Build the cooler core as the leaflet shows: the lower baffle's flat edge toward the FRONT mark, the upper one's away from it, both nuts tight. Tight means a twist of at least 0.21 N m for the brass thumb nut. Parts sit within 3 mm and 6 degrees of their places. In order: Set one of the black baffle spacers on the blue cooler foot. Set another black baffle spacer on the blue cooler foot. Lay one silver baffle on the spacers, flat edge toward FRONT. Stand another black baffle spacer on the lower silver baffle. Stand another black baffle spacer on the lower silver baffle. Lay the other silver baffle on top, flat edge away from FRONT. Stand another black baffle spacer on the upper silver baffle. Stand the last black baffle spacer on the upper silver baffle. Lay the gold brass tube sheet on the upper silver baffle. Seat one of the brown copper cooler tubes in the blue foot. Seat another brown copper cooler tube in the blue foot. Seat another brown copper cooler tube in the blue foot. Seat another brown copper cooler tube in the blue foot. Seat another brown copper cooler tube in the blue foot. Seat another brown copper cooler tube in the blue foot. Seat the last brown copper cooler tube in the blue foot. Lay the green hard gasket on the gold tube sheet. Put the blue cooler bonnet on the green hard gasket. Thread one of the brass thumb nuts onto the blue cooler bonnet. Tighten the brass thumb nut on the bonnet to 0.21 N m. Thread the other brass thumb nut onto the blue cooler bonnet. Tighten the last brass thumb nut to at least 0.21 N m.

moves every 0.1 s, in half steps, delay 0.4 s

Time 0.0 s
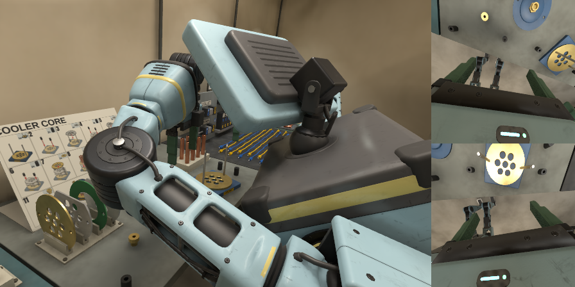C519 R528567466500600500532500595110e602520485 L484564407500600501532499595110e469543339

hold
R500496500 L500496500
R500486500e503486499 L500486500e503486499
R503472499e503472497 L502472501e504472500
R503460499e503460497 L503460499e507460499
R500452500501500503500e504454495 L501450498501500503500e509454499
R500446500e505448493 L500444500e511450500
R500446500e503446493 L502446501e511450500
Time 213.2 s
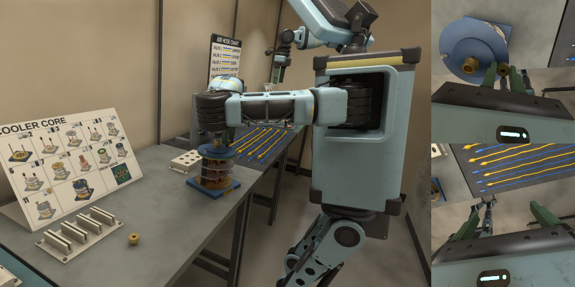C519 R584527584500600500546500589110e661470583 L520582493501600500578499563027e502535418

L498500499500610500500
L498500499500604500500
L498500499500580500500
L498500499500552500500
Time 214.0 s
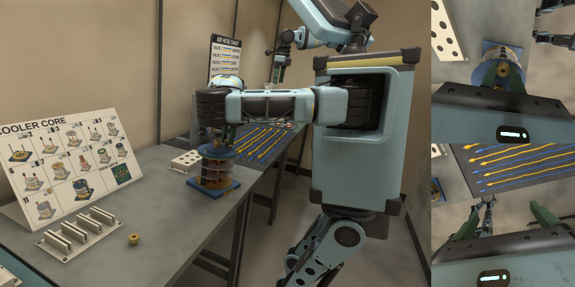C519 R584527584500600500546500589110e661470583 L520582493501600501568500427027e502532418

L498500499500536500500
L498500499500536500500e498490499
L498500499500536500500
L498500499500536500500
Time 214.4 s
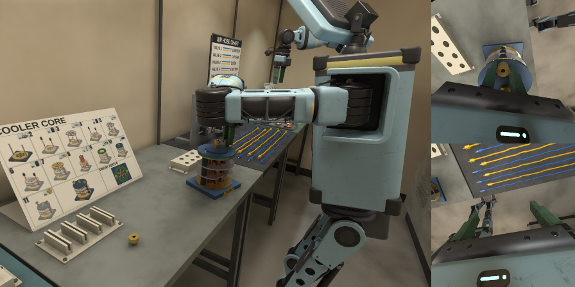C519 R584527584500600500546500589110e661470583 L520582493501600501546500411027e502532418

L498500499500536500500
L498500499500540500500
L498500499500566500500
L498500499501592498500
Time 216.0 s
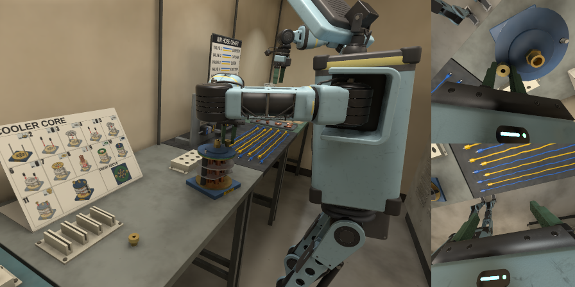C519 R584527584500600500546500589110e661470583 L520582493500600501401501487027e501529418

hold
L500500500500454500514e498494499
L500500500500408500508
L500500500500392500500
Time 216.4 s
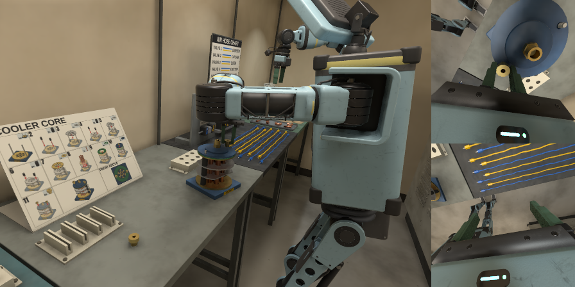C519 R584527584500600500546500589110e661470583 L520582493501600501400500506027e501529418

L500500500500392500500
L500500500500392500500
L500500500500390500500e500502500
L500500500498390499500
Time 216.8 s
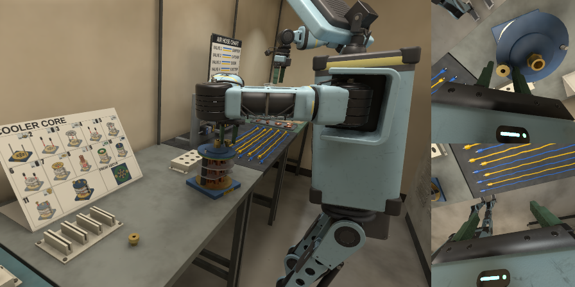C519 R584527584500600500546500589110e661470583 L520582493500600501407501463035e501529418

L500500500498390499500
L500500500500392500500
L500500500500390500500e501502498
L500500500500390500500
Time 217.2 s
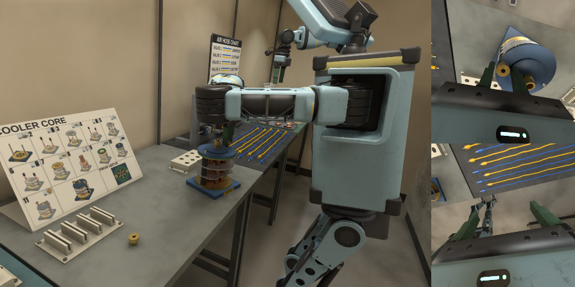C519 R584527584500600500546500589110e661470583 L520582493500600501463501407035e501530417

L500500500500392500500
L500500500498390499500
L500500500498390499500
L500500500499390502500e499502502
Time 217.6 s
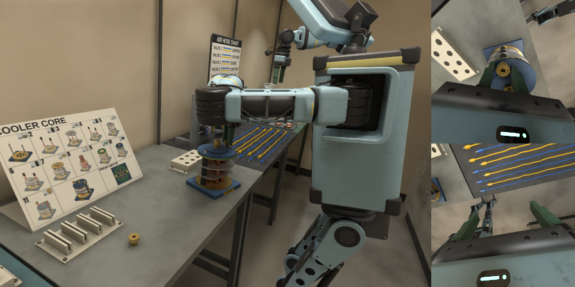C519 R584527584500600500546500589110e661470583 L520582493501600501543501410035e501531417

L500500500499392502500
L500500500500392500500
L500500500500392500500
L500500500498392499500e503504499
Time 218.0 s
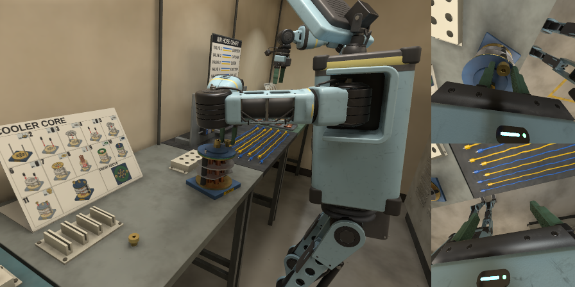C519 R584527584500600500546500589110e661470583 L520582493501600501596499471035e502533418

L500500500498390499500
L500500500500390500500
L501502498500390500500
L500500500500392500500e498506499
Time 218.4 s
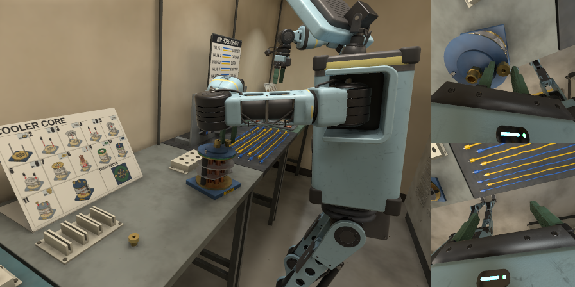C519 R584527584500600500546500589110e661470583 L520582493500600501587499549035e502535418

L500500500500390500500
L500500500500392500500
L500498500500390500500
L500500500500390500500
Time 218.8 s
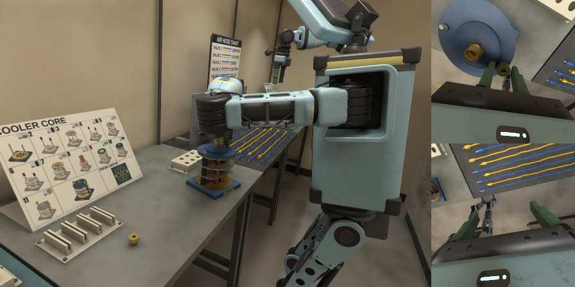C519 R584527584500600500546500589110e661470583 L520582493501600501523499597035e502536418

L500500500500398500500e502504501
L500502500498438499500
L500500500500478500500
L502500501500496500500
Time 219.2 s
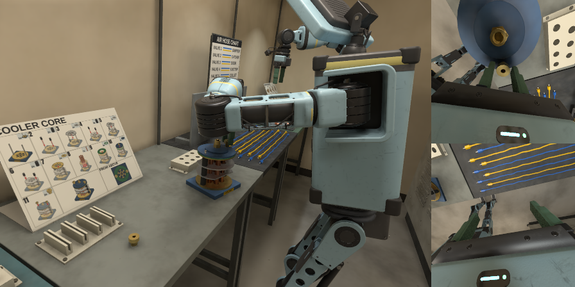C519 R584527584500600500546500589110e661470583 L520582493501600501444500583035e503538418

L500500500
hold
L500500500500508500479
L500500500500546500500
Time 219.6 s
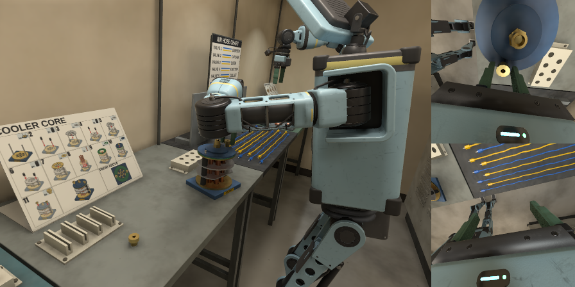C519 R584527584500600500546500589110e661470583 L520582493501600501417500556035e503539418

L500500500500588500500
L500502500500606500500
L500502500502608501500
L500502500502608501500e497486497
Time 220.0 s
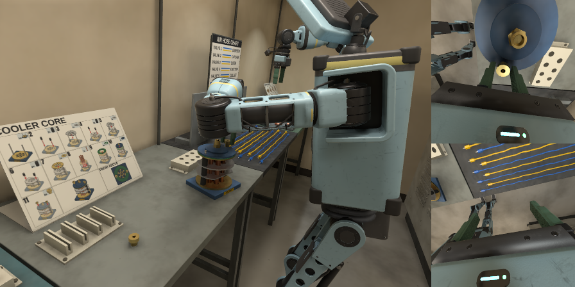C519 R584527584500600500546500589110e661470583 L520582493501600501421500561027e503539418

L500502500500610500500
L500502500500610500500
L500502500500610500500
L500502500500610500500
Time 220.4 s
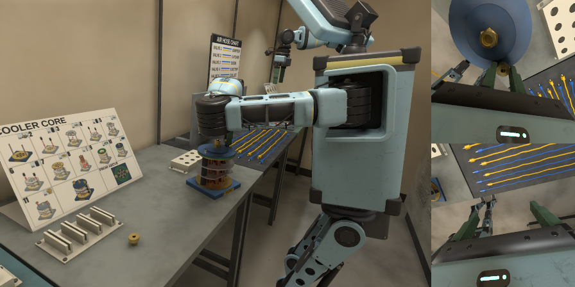C519 R584527584500600500546500589110e661470583 L520582493501600501487499599027e503538418

L498502499501608498500e499488497
L498502499501608498500
L498502499500608500500
L498502499501610498500
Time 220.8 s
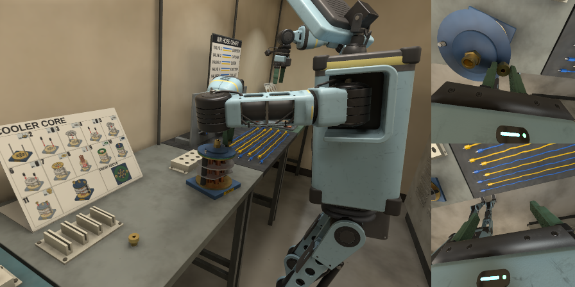C519 R584527584500600500546500589110e661470583 L520582493501600501564499577027e502536418

L498502499501610498500
L498502499502608501500e497490497
L498502499502606501500
L498502499500580500500
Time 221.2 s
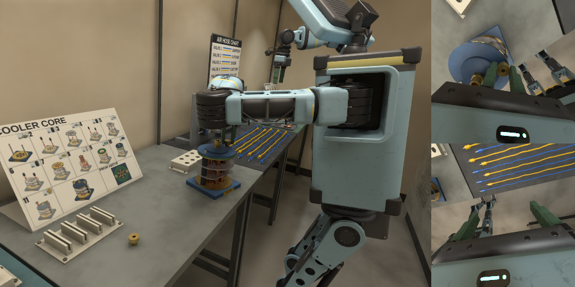C519 R584527584500600500546500589110e661470583 L520582493500600500600499506027e502534418

L498502499500552500500
L498502499500538500500
L498502499500536500500
L498502499500536500500
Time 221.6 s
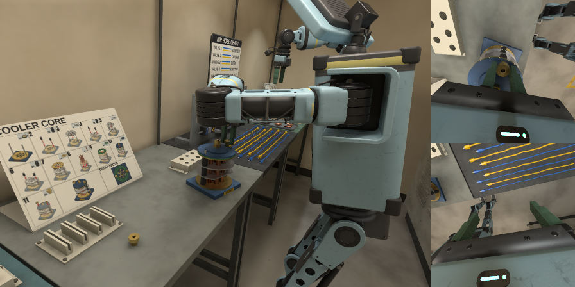C519 R584527584500600500546500589110e661470583 L520582493501600501575500434027e502532418

L498502499500536500500
L498502499500536500500
L498502499500534500500
L498502499500536500500
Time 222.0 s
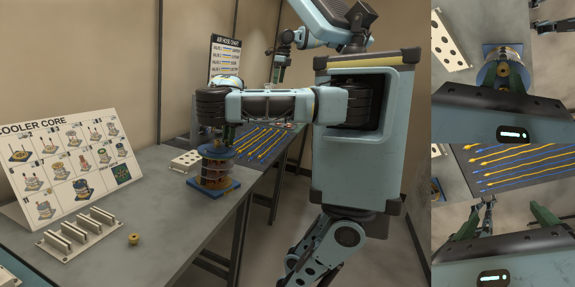C519 R584527584500600500546500589110e661470583 L520582493501600501552500415027e502532418

L498502499500536500500e499492497
L498502499500536500500
L498502499500536500500
L498502499500536500500
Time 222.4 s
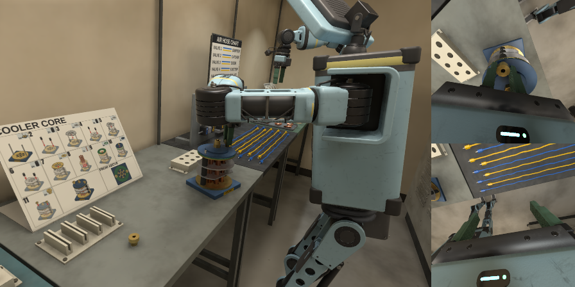C519 R584527584500600500546500589110e661470583 L520582493501600501527500404027e502532418

L498502499500536500500
L498502499502536501500
L498502499503534499500
L498502499501534498500
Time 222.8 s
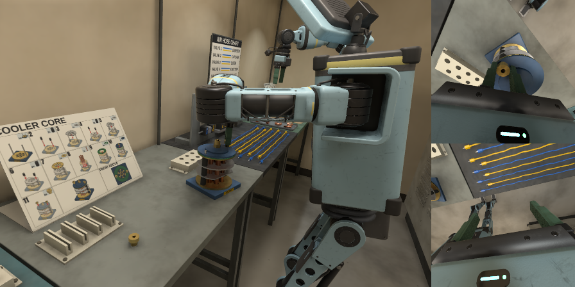C519 R584527584500600500546500589110e661470583 L520582493501600500500500400027e501530418

L498500499500536500500
L498500499500536500500
L498500499500536500500
L498500499500536500500
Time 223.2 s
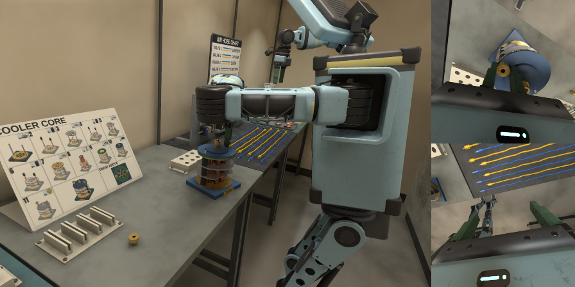C519 R584527584500600500546500589110e661470583 L520582493501600501473501404027e501530417

L498500499500536500500
L498500499502536501500e499492497
L498500499502542501500
L498502499500566500500
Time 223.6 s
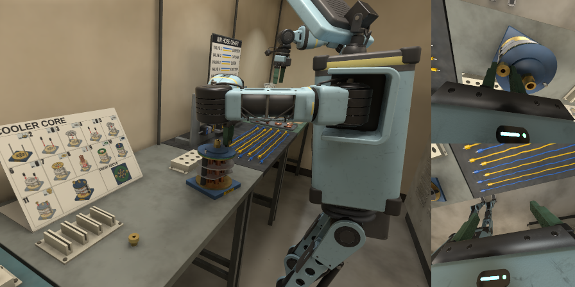C519 R584527584500600500546500589110e661470583 L520582493501600501448501415026e501530418

L498502499500592500500
L498502499500606500500
L498502499501602498500
L498502499501564498500
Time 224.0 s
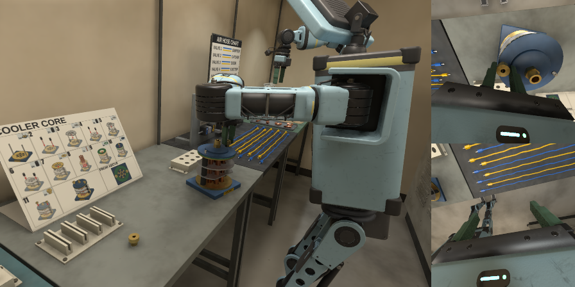C519 R584527584500600500546500589110e661470583 L520582493501600501424501435026e501529417

hold
L500500500500504500500
hold
L500500500500492500514e500494500
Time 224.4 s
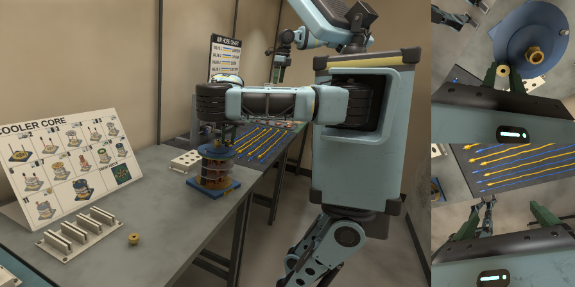C519 R584527584500600500546500589110e661470583 L520582493501600501400501502026e501529417

L498500499500454500508e500494500
L498500499500412500500
L500502500500394500500
L502500501500392500500
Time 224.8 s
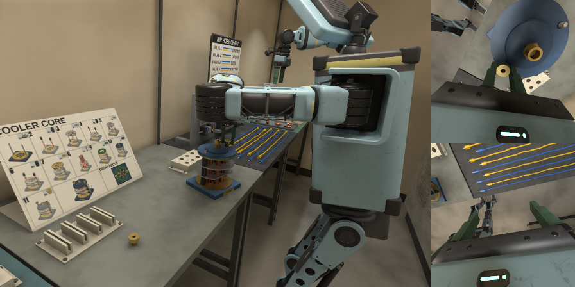C519 R584527584500600500546500589110e661470583 L520582493501600501400501506026e501529417

L502500501498390499500
L500500500498390499500e501500503
L500500500500392500500
L500500500499390502500
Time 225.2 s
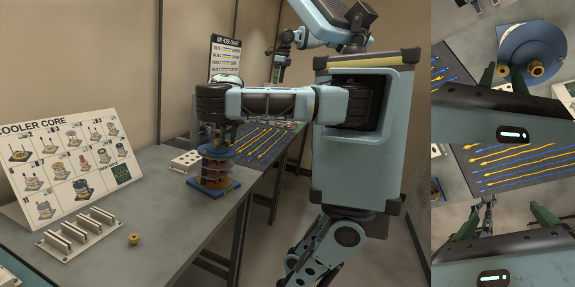C519 R584527584500600500546500589110e661470583 L520582493501600501416501446034e501529417

L500502500498392499500
L500500500500392500500
L500500500500390500500e500500500
L500500500498390499500
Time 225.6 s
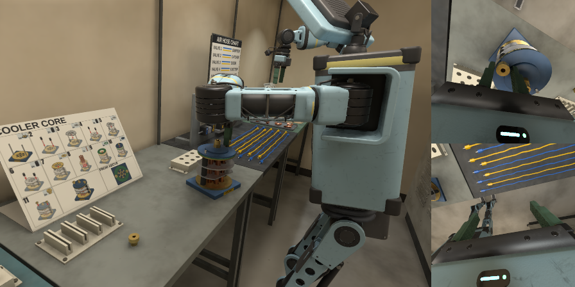C519 R584527584500600500546500589110e661470583 L520582493501600501483501401034e501530417

L500500500498390499500
L500500500500390500500
L500500500500390500500
L500500500500392500500e499504502
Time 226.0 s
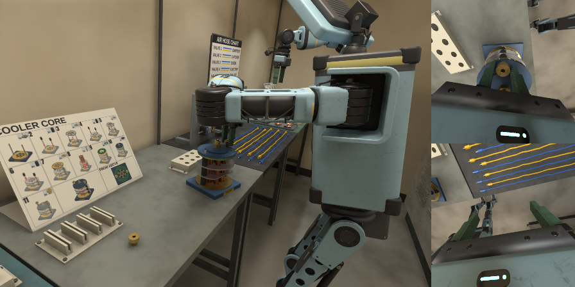C519 R584527584500600500546500589110e661470583 L520582493501600501561500421034e502532417

L500500500498392499500
L500500500498390499500
L500500500499390502500
L500502500500390500500
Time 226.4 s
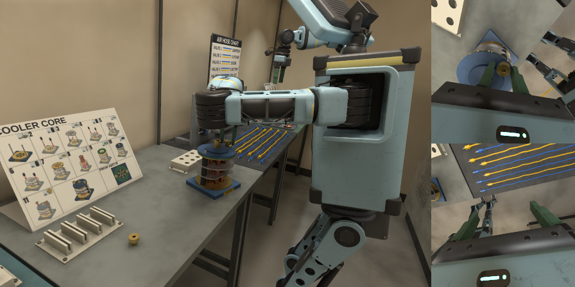C519 R584527584500600500546500589110e661470583 L520582493501600501600499490034e502533417

L500500500500392500500e502504501
L500500500498392499500
L500500500500390500500
L500502500500390500500
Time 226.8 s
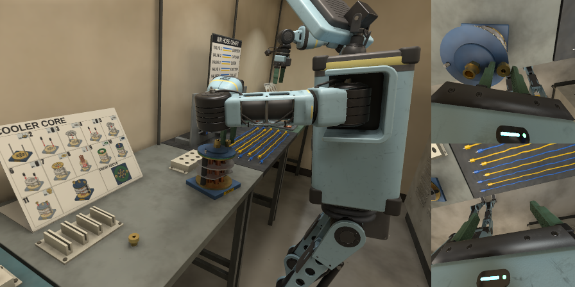C519 R584527584500600500546500589110e661470583 L520582493500600501575499566034e502535418

L500500500500390500500e502506501
L500500500498392499500
L500500500498392499500
L500500500500398500500
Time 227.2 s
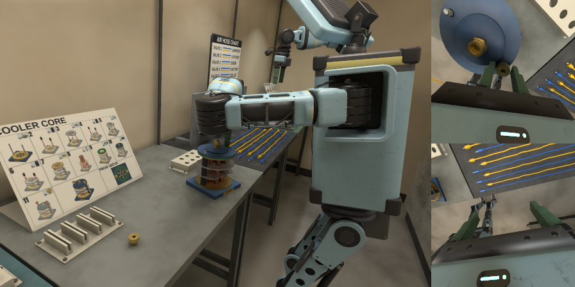C519 R584527584500600500546500589110e661470583 L520582493501600501502499600034e502537418

L500500500500436500500
L500500500500478500500
hold
hold
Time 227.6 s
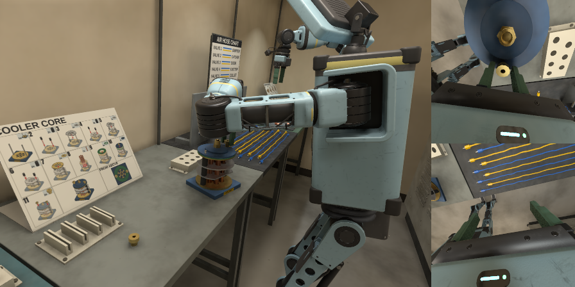C519 R584527584500600500546500589110e661470583 L520582493501600501429500570034e503539418

L500500500500546500479
L500500500500592500500e496484498
L500500500502606501500
L500500500502608501500
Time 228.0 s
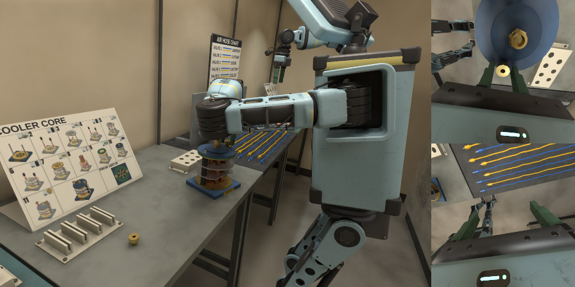C519 R584527584500600500546500589110e661470583 L520582493501600501417500556034e503540418

L500500500500610500500
L500500500500610500500
L500500500500608500500e496486498
L500500500500610500500
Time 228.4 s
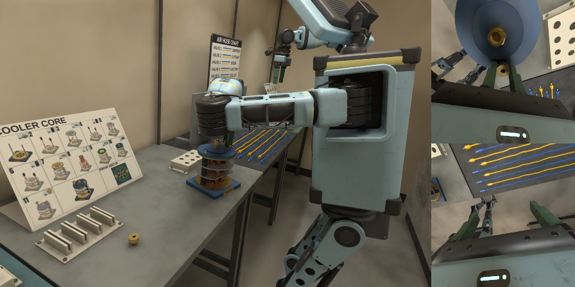C519 R584527584500600500546500589110e661470583 L520582493501600501466499594026e503538418

L500500500500610500500
L500500500503610499500
L500500500503610499500
L500500500500608500500e498488499
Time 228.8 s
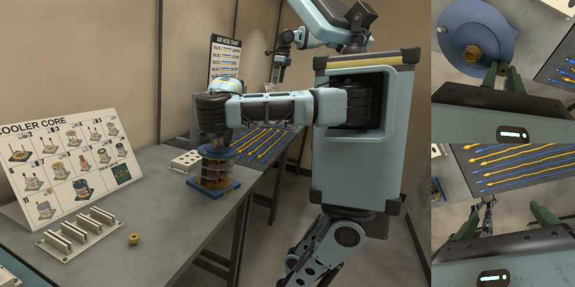C519 R584527584500600500546500589110e661470583 L520582493501600500546499589026e502536418

L500500500500608500500
L500500500500604500500
L500500500500578500500
L500500500500552500500
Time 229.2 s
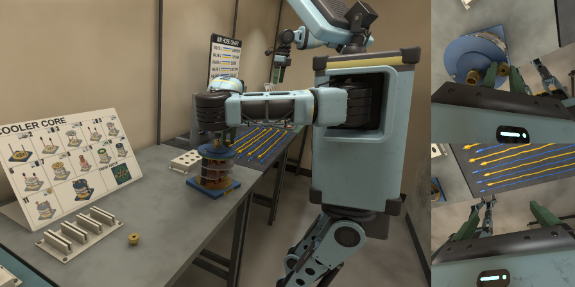C519 R584527584500600500546500589110e661470583 L520582493501600501596499526026e502535418

L500500500500538500500
L500500500500536500500
L500500500500536500500
L500500500500536500500e501490498
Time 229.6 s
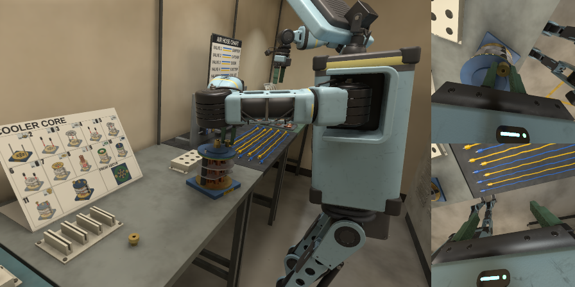C519 R584527584500600500546500589110e661470583 L520582493501600501592500461026e502533418

L500500500500536500500
L500500500500536500500
L500500500500536500500
L500500500500536500500
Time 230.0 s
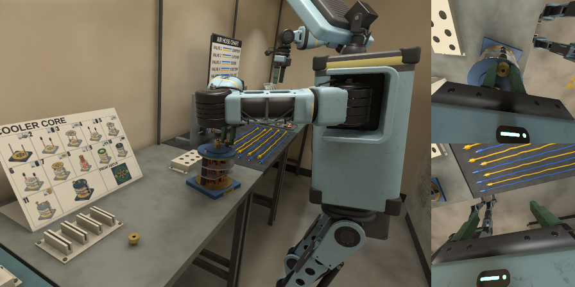C519 R584527584500600500546500589110e661470583 L520582493500600501578500438026e502533418

L500500500500536500500
L500500500500536500500
L500500500500536500500
L500500500500536500500
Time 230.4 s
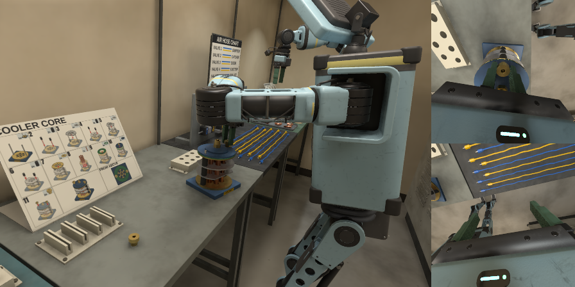C519 R584527584500600500546500589110e661470583 L520582493500600501558500419026e502531418

L500500500501536498500
L500500500501534498500
L500500500500536500500
L500500500500542500500
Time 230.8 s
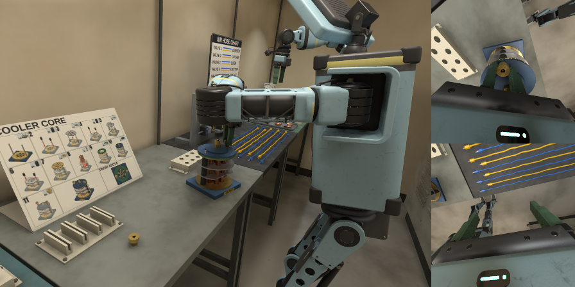C519 R584527584500600500546500589110e661470583 L520582493500600501534501406026e502531418

L500500500502566501500e498490499
L500500500502588501500
L500500500500576500500
L500500500500552500500
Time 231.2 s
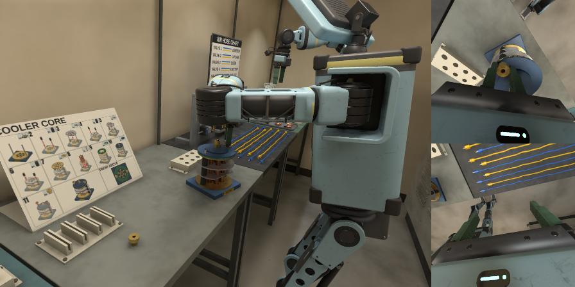C519 R584527584500600500546500589110e661470583 L520582493501600501507501400026e502531418

L500500500500538500500
L500500500500536500500
L500500500501536498500
L500500500501540498500
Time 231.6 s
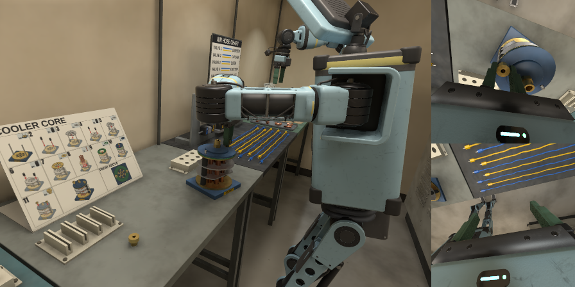C519 R584527584500600500546500589110e661470583 L520582493500600501455501411026e501530418

L500500500500566500500
L500500500502594501500
L500500500503606499500e499490497
L500500500501600498500
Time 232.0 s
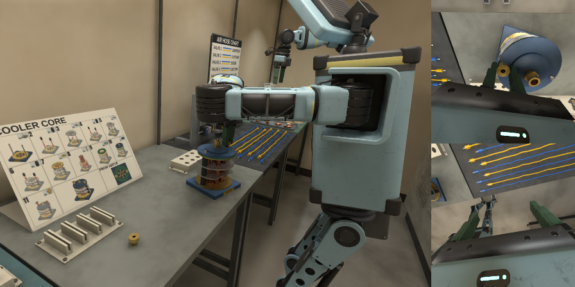C519 R584527584500600500546500589110e661470583 L520582493501600501432501427026e501530418

L500500500500564500500
hold
hold
hold
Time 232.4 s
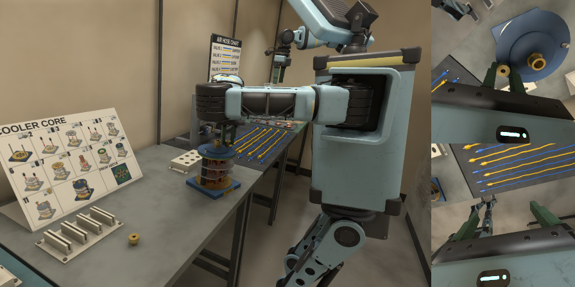C519 R584527584500600500546500589110e661470583 L520582493501600501401501486026e501529417

L500500500500458500514
L500500500500414500509
L500500500498396499500
L500500500498398499500e499500502
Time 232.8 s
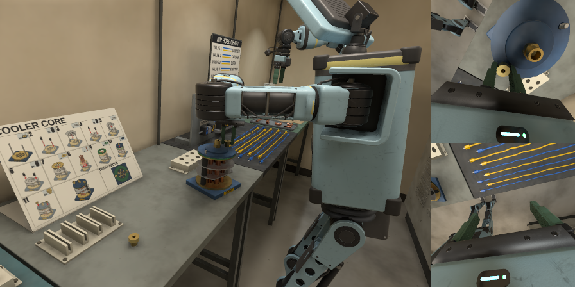C519 R584527584500600500546500589110e661470583 L520582493501600501400501505026e501528417

L500500500500398500500
L500500500500396500500
L500500500500396500500
L500500500499398502500
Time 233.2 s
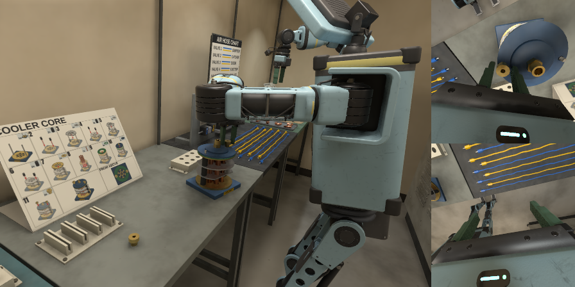C519 R584527584500600500546500589110e661470583 L520582493501600501415501447035e501530417

L500500500497398501500e501500503
L500500500498396499500
L500500500500396500500
L500502500500396500500
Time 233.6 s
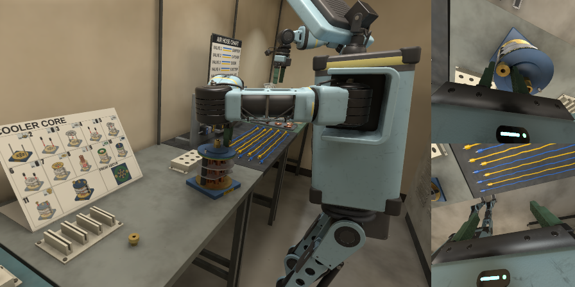C519 R584527584500600500546500589110e661470583 L520582493501600501476502403035e501530417

L500500500500398500500e500502500
L500500500500398500500
L500498500500396500500
L500500500498396499500
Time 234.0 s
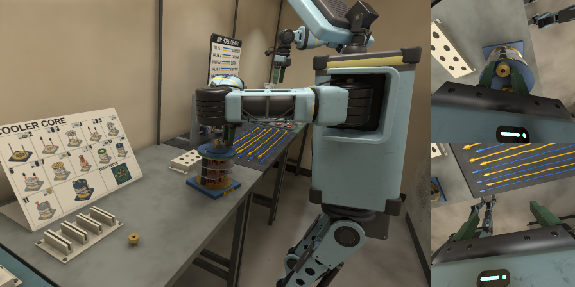C519 R584527584500600500546500589110e661470583 L520582493501600501551501414035e502531417

L500500500498396499500
L500500500500398500500e500504500
L500500500500396500500
L500500500500396500500
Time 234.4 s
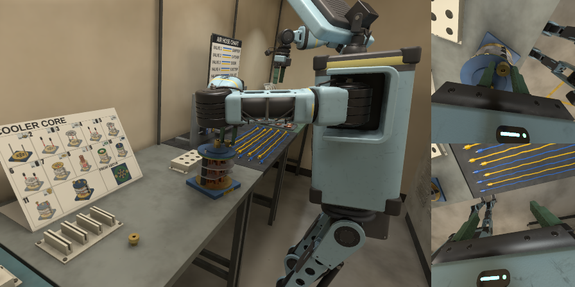C519 R584527584500600500546500589110e661470583 L520582493501600501597500475035e502533417

L502500501500398500500
L500500500498398499500e502504501
L500500500498398499500
L500500500500398500500
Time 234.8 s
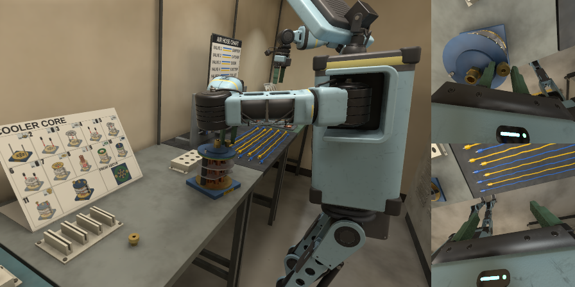C519 R584527584500600500546500589110e661470583 L520582493501600501587499550035e502534418

L500502500500396500500
L500500500500402500500
L500500500500440500500
hold
